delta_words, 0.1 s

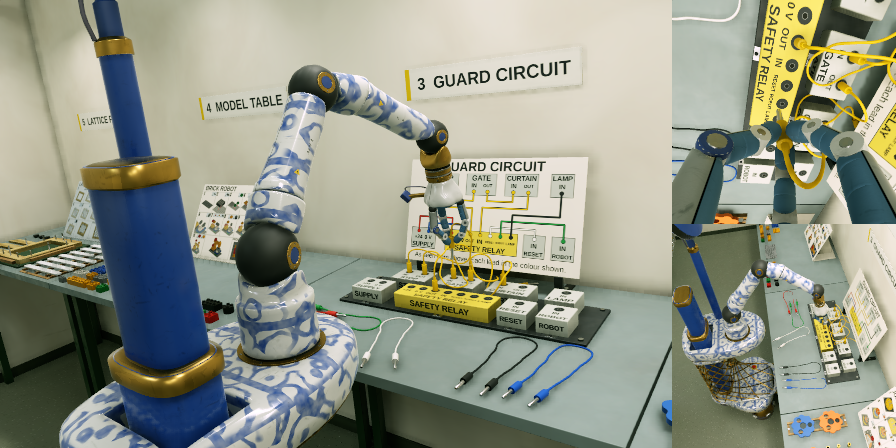R 233 379 1289, 12 99 9, 82 -15 56, 7, tips 0 -11 146, 10 5 146, -10 7 147. Base. Camera 1322, -3 24 97, 99 12 0

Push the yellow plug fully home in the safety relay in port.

R right 6 up 40 near 13 tipaway 0 open 19t500525484i469483473m532480472 B500500500
